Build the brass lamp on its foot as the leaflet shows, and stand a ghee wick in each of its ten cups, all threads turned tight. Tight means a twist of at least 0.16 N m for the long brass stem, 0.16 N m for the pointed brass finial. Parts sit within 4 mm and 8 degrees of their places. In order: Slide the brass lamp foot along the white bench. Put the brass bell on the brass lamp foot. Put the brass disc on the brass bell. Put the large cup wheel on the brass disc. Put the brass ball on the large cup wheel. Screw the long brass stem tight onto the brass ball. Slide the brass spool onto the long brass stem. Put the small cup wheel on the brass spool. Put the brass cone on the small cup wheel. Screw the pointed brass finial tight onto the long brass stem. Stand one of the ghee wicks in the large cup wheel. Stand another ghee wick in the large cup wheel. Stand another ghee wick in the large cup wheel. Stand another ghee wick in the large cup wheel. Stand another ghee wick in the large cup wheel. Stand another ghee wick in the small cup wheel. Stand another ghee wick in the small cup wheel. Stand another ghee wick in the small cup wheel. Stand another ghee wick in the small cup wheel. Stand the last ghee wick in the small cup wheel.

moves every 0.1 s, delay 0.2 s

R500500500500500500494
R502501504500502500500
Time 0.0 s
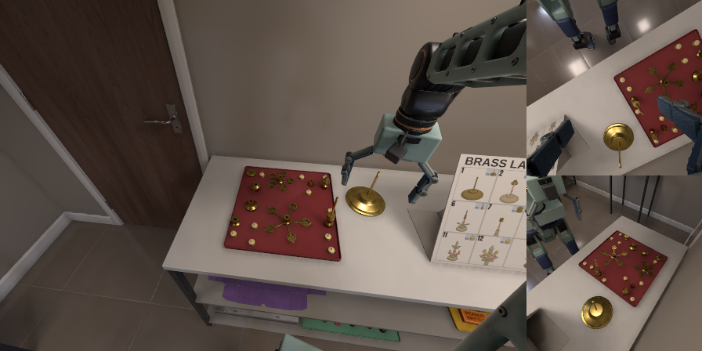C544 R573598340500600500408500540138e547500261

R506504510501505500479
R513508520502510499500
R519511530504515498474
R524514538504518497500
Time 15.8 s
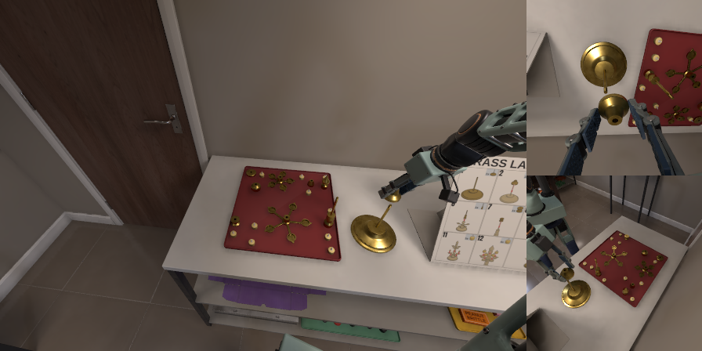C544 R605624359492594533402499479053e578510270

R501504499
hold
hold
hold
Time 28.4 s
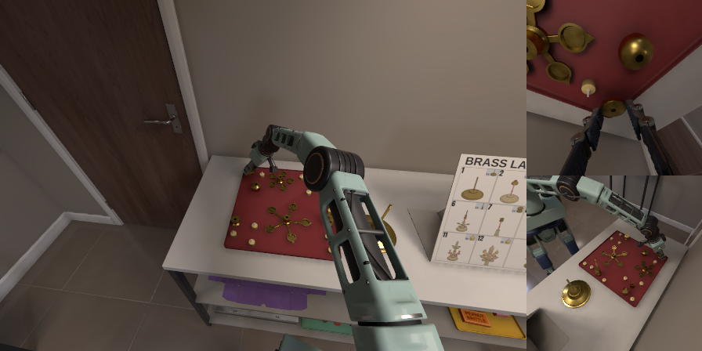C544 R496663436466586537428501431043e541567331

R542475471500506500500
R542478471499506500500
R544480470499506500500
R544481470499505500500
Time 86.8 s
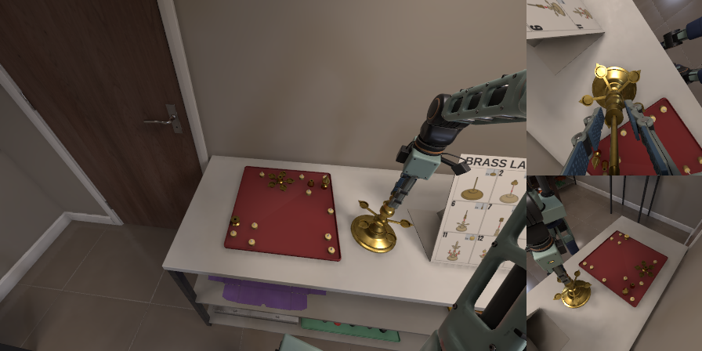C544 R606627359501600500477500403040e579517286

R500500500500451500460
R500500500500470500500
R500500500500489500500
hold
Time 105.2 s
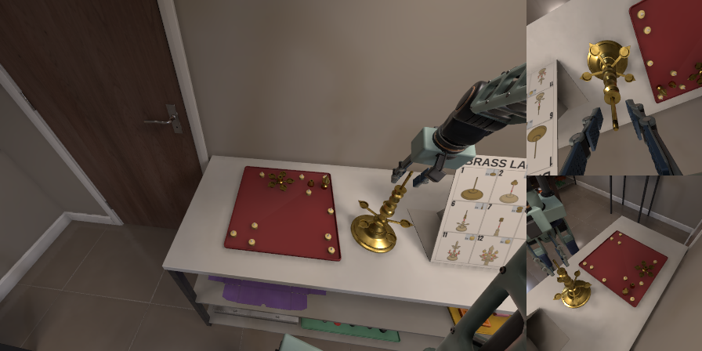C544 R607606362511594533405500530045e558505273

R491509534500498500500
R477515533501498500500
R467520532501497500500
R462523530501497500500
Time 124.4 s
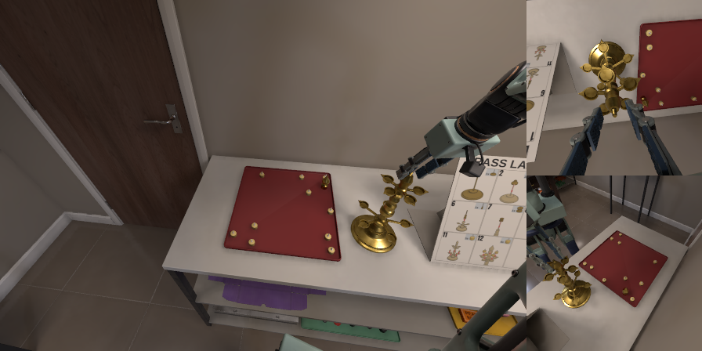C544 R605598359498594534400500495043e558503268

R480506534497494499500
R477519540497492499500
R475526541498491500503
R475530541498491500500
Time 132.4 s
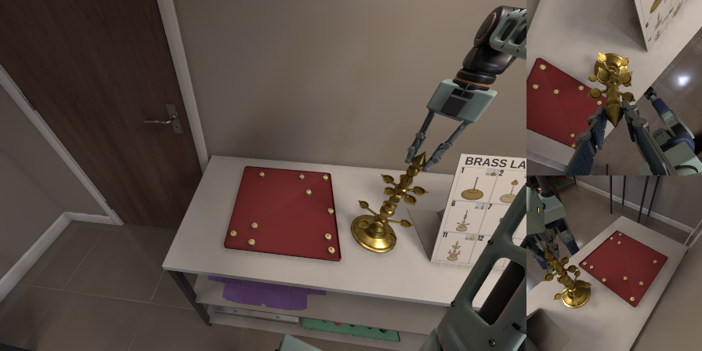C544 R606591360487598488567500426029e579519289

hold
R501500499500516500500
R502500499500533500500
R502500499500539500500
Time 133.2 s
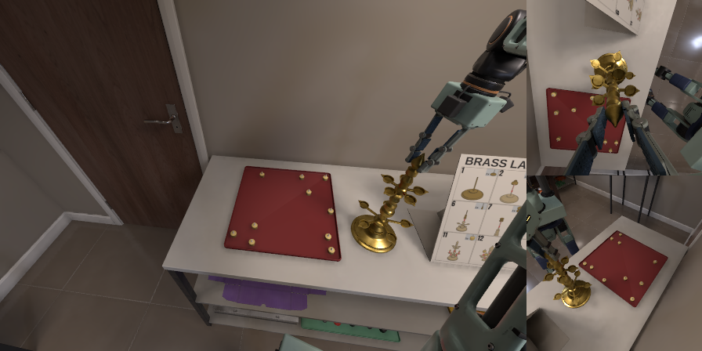C544 R606591359482598498513500401029e576515284

R501500499500538500500
R501500499500539500500
R501500498500540500500
R501500498500539500500
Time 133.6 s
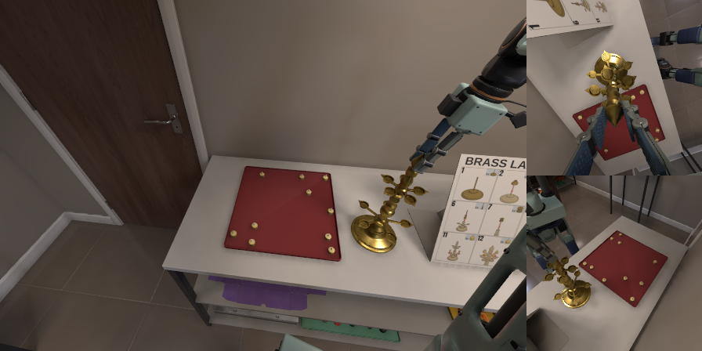C544 R606591359484598509456501410029e571510279

R501500498500538500500
R501500498500538500500
R501500498499539500500
R501500498499539500500
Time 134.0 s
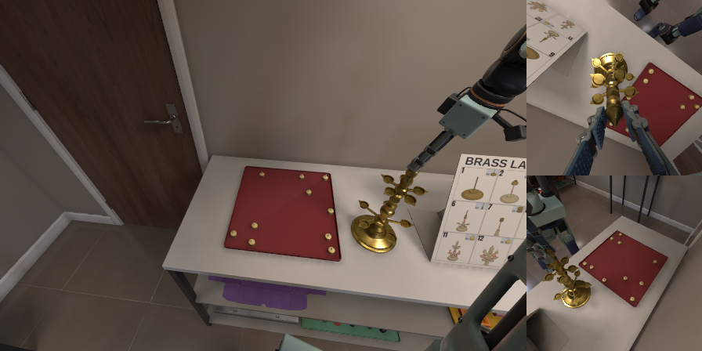C544 R606591359491598517414501450029e565507274

R501500498499538500500
R500500498499539500500
R500500499500539500500
R500500499500540500500
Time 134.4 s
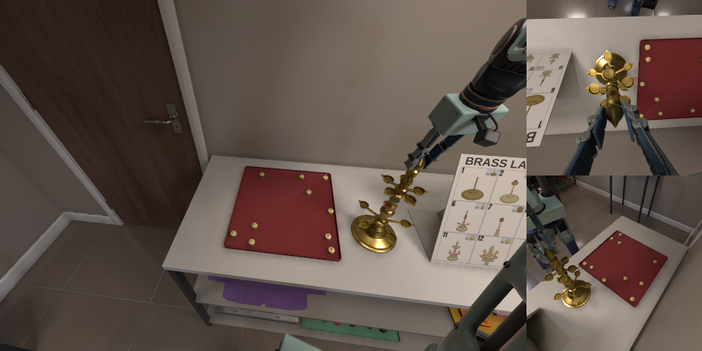C544 R606591358502598519400501506029e560505272

R500500499499539500500
R500500499499538500500
R500500499500538500500
R500500499500539500500
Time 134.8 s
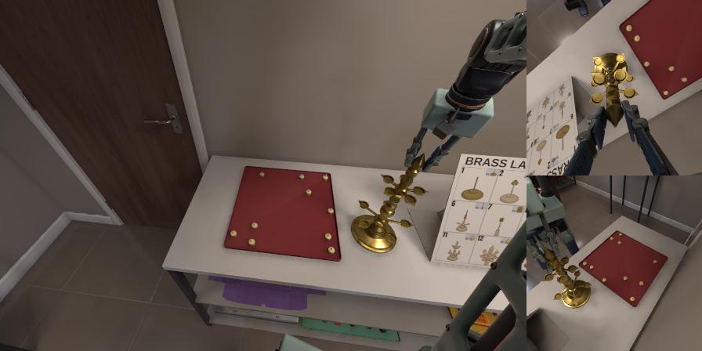C544 R605591359512598515421500561029e556505273

R500500499500539500500
R500500499500539500500
R500500499500538500500
R500500499500538500500
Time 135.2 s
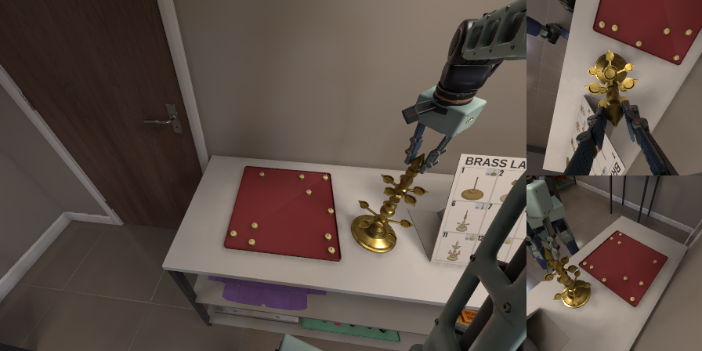C544 R605591359518598505475500597029e554506279

R500500500500538500500
R500500500500539500500
R500500500500539500500
R500500500500539500500
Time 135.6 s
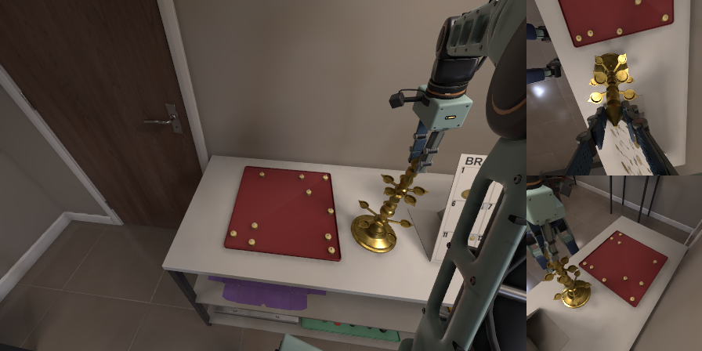C544 R605591359518598495525500597029e553510286

R500500500500539500500
R501500500500538500500
R501500500500539499500
R501500500500539499500
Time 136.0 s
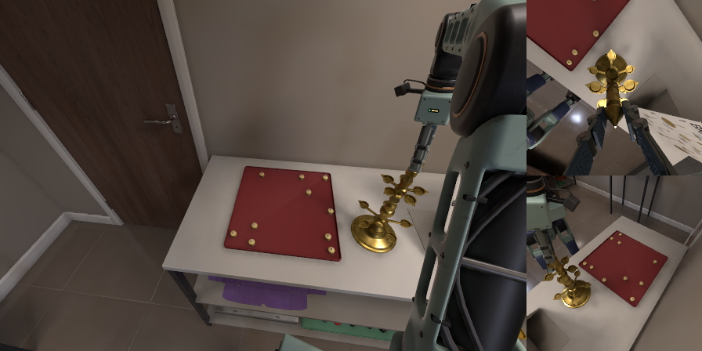C544 R605591359512598486575500566029e554515294

R501500500500538500500
R501500500500538500500
R501500500500536499500
R501500500500523499500
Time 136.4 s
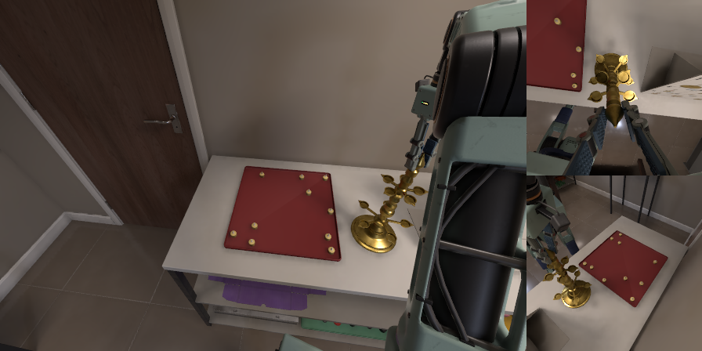C544 R606591360502598482599501514029e556520300

hold
hold
R500501500500500500513
hold
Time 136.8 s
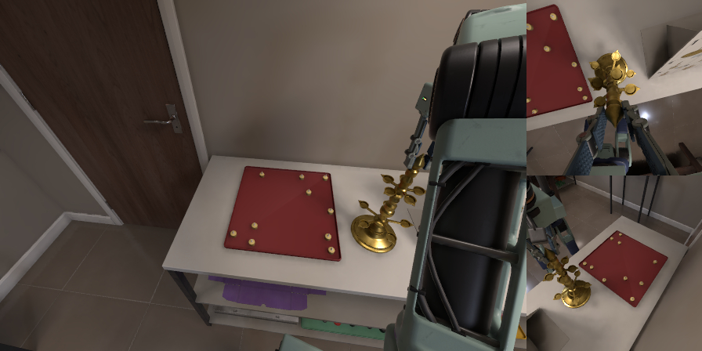C544 R606591360497598482599501486029e557521301

hold
R500500500
R500500500501496499500
R500500499503477500500
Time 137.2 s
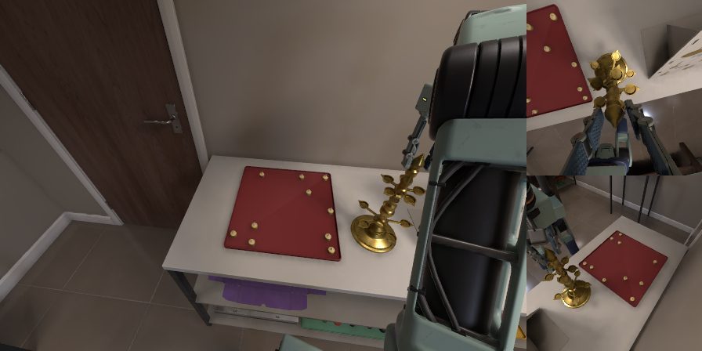C544 R606592360497598482599501486043e557521301

R499500499505456500500
R499500499506447501500
R500500499505446502500
R501500499504445504500
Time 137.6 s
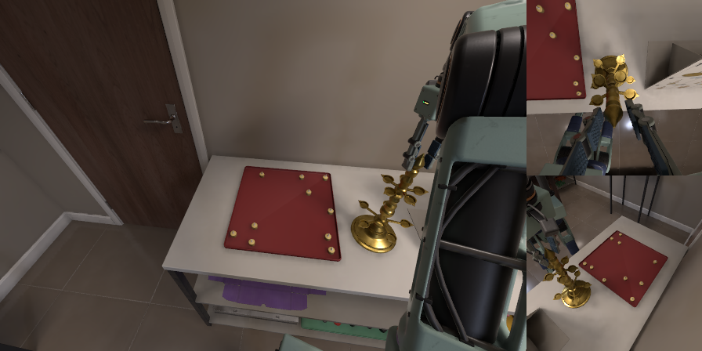C544 R606592359504599488595500530043e555515294

R501500499504445505500
R500500499503445506500
R500500499502445506500
R501501500501445503500
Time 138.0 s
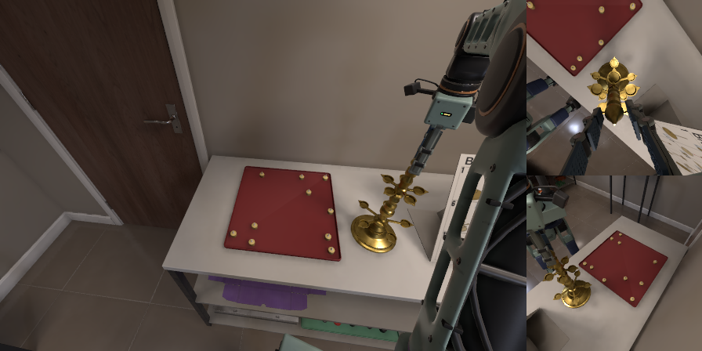C544 R606592359504600498542500591043e558511286

R500501501500446501500
R499500500499445500500
R500500500499444500500
R501500500500445500500
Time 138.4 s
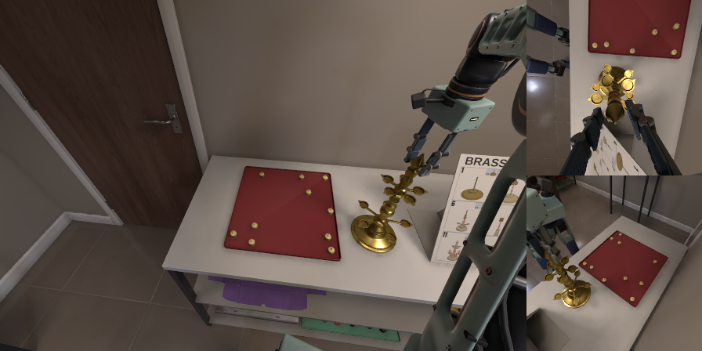C544 R606592359500600500462500592043e562510284

R501500500500445500500
R500500500500446500500
R500500500500445500500
R500500500500444500500
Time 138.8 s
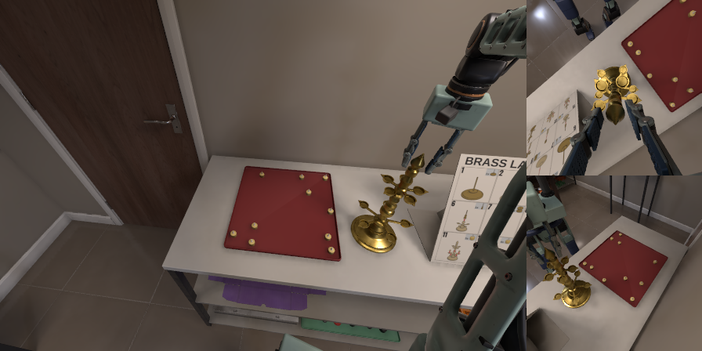C544 R606592359500600500406500534043e564510283

R500500500500444500500
R500500500500446500500
R500500500500446500500
R500500500500445500500
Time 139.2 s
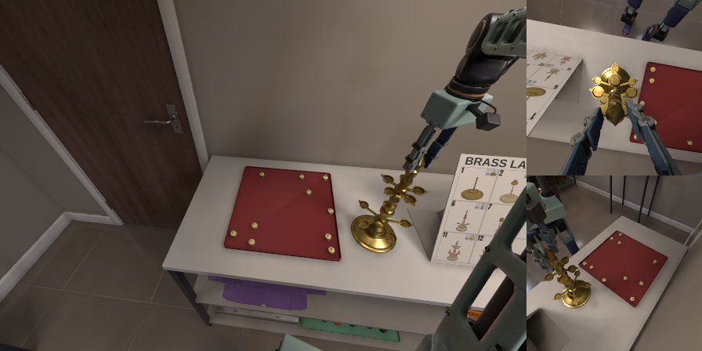C544 R606592359500600500412501452043e567510281

R500500500500445500500
R500500500500444500500
R500500500500445500500e504501499
R500500500500445500500
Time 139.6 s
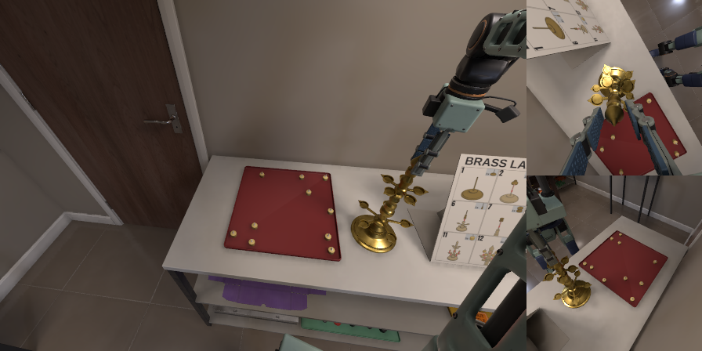C544 R606592359500600500486500401043e571510280

R499500500500448500460
R500500500500468500460
R500500500500489500460
R500500500500498500464
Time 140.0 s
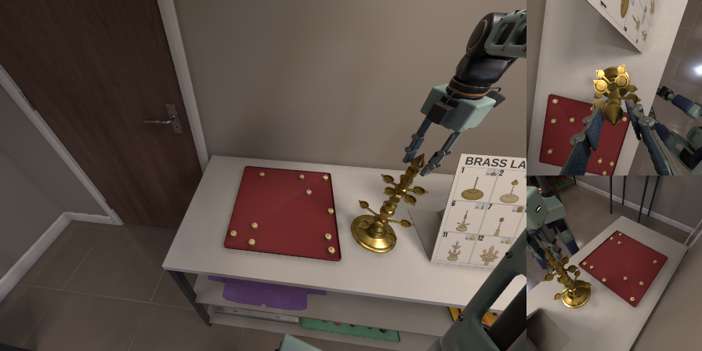C544 R606592359500600500552500415036e572511279

hold
hold
R500500499500504499500
R500500499500524500500
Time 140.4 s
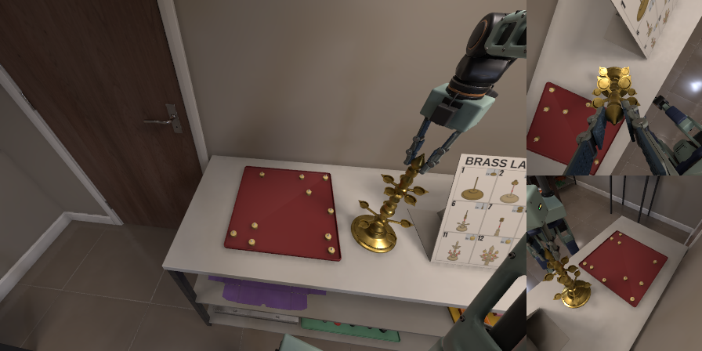C544 R606592359500600500554500416029e572511279

R501500499500546500500
R500500499499556500500
R500500499500557500500
R500500499500556500500
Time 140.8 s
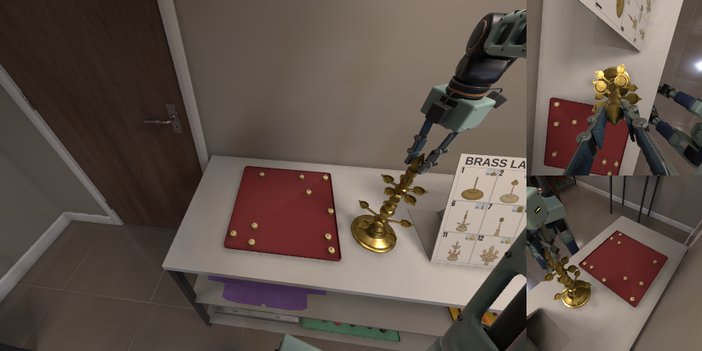C544 R606592359500600500511500401029e570510280

R500500499500557500500
R501500499500557500500
R501500500500558500500
R501500500500557500500
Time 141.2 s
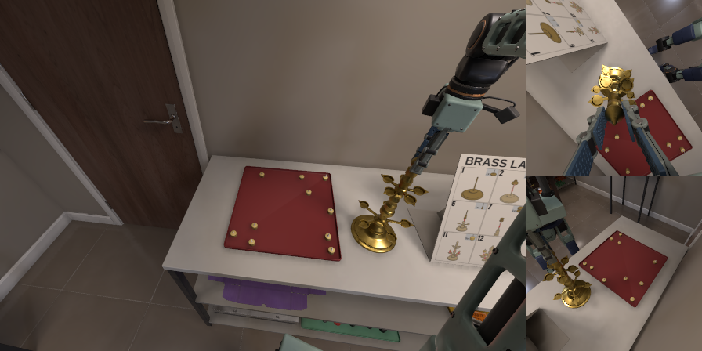C544 R606592359500600501432501427029e567510281

R501500500500558500500
R501500500500557500500
R501500500500556500500
R501500500500556500500
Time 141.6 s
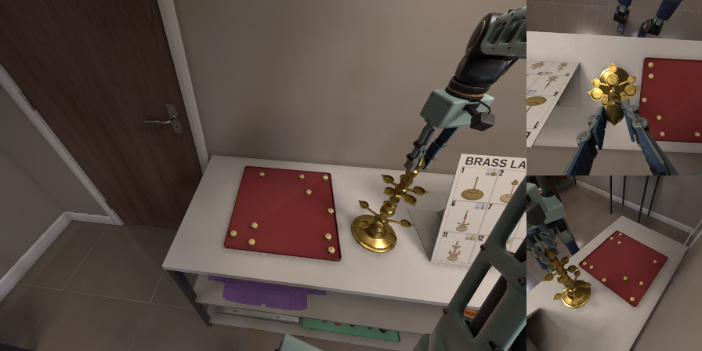C544 R606592359500600500400500504029e564510283

R501500500500557500500
R501500500500558500500
R501500500500556500500
R502500499500557500500
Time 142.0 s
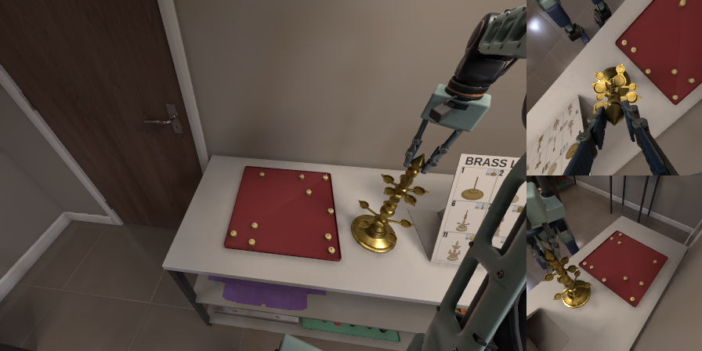C544 R606592359500600500446500584029e561510284

R502500499500558500500
R502500499500558500500
R502500499500557500500
R502500499500556499500
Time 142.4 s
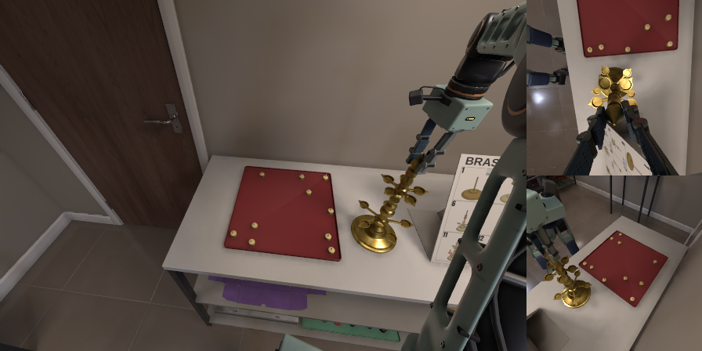C544 R606592359500600500519500598029e558511286

R501500499500557499500
R501500499500557500500
R501500499500552500500
R501500499500533499500
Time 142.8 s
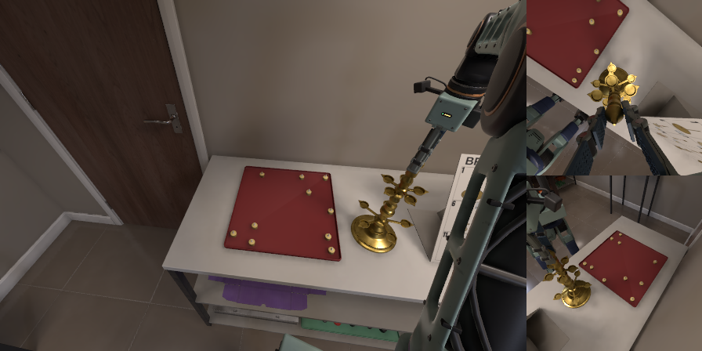C544 R606592359500600500586500550029e555511288

R501500498500512499500
hold
hold
R501500499500500500513
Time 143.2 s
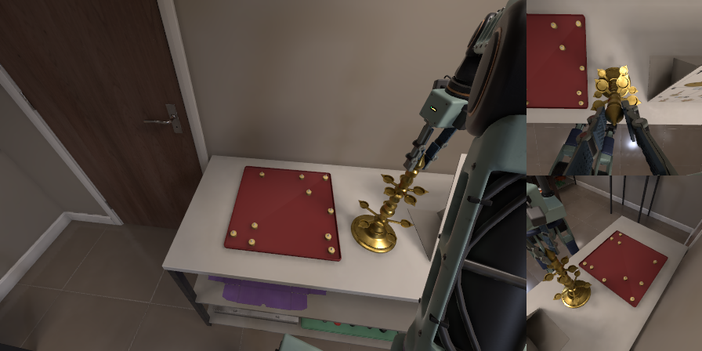C544 R606592359500600501599500512029e554512289

hold
hold
hold
R499500500499495499500
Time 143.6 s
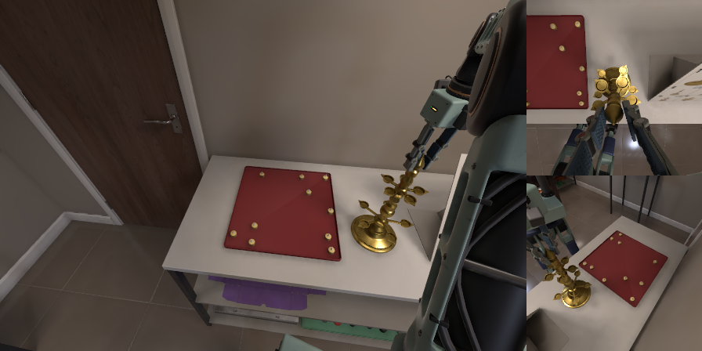C544 R606592359499600501599500512041e554512289

R500500500499477499500
R500500500500458500500
R500500500500450501500
R500500500500448500500
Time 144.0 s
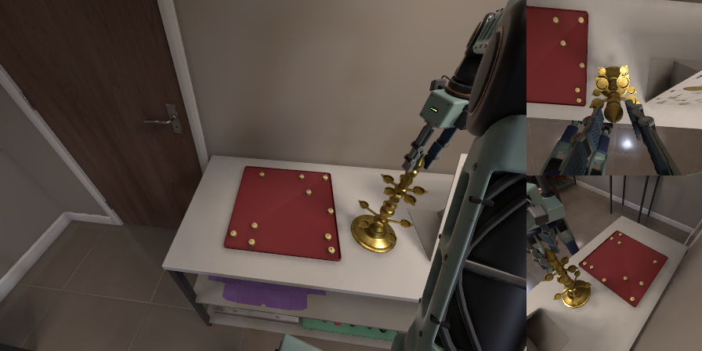C544 R606592359500600500594500535043e555511288

R500500500500447500500
R500500500500447500500
R500500500500448500500
R500500500500448500500
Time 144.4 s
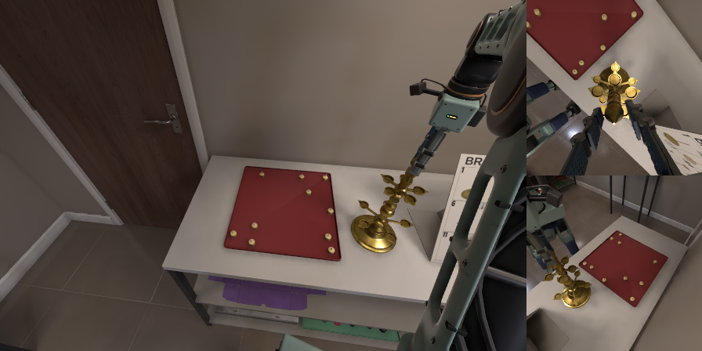C544 R606592359500600500541500591042e558511286

R500500500500448500500
R500500500500448500500
R500500500500447500500
R500500500500447500500
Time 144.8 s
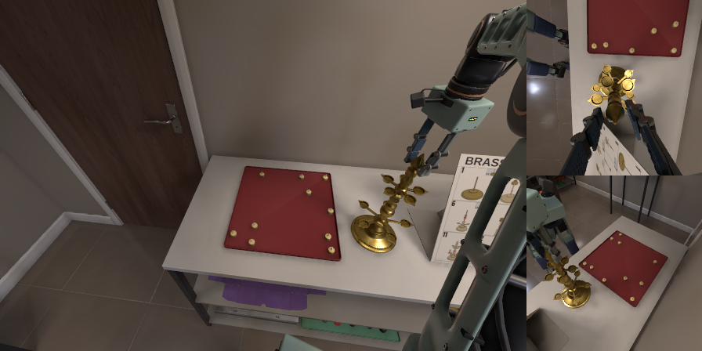C544 R606592359501600500465500594043e561510284

R500500500500448500500
R501500500499447500500
R500499500499448500500
R500500500500449500500
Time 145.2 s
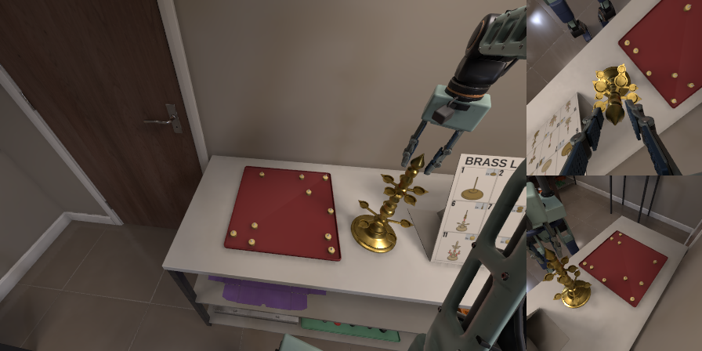C544 R606592359501600500405500530043e564510283

R500500500500447500500
R500500500500448500500
R500500500500448500500
R500500500500448500500
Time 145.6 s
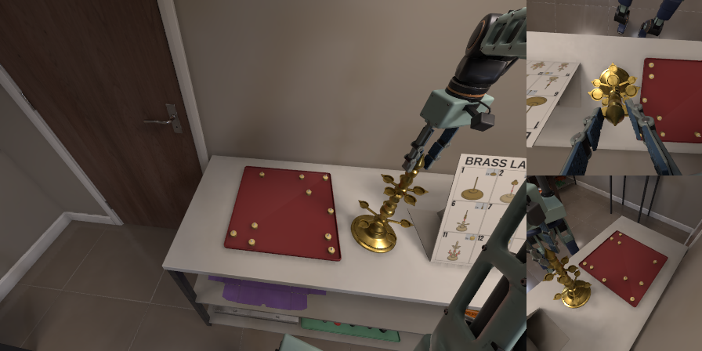C544 R606592359501600500411501454042e567510281

R500500500500448500500
R500500500500447500500
R500500500500448500500
R500500500500448500500
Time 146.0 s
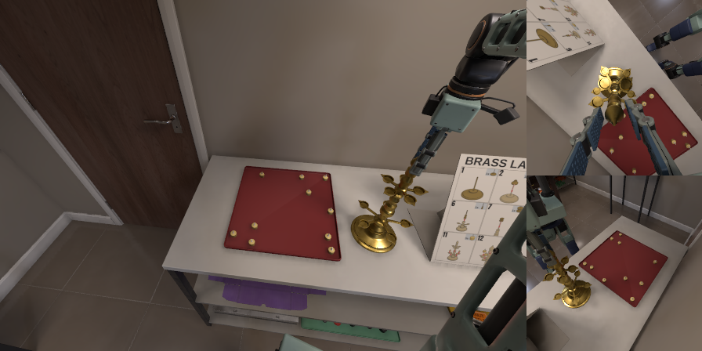C544 R606592359501600500461501408042e569510280

R500500500500448500500
R500500500500451500460
R500500500500469500460
R500500500500490500460
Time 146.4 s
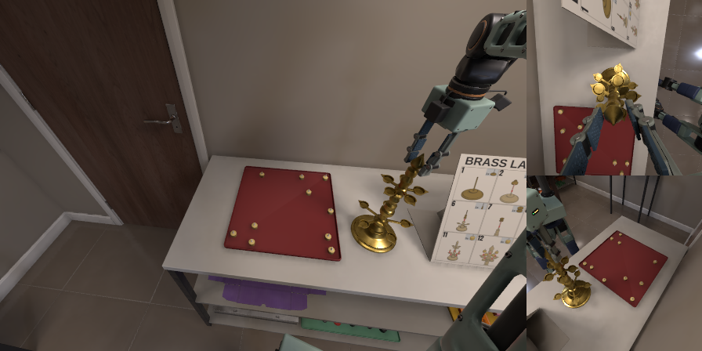C544 R606592359500600500537500407042e572511279

hold
R500500499500504500500
R500500499499524500500
R500500499500546500500
